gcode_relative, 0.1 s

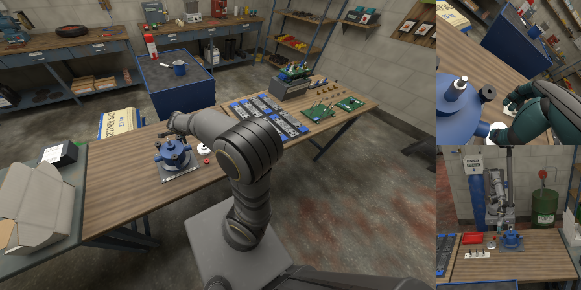R 488 55 143, 0 1 -100, 92 -38 -1, 40, tips 13 13 104, 20 66 105, 5 66 105. Base. Camera 7 125 660, 56 -28 -78, -45 -89 0

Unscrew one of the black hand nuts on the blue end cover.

G91 G1 X-10.6 Y14.3 Z4.6 A0.0 B-0.1 C-11.5 S40.0
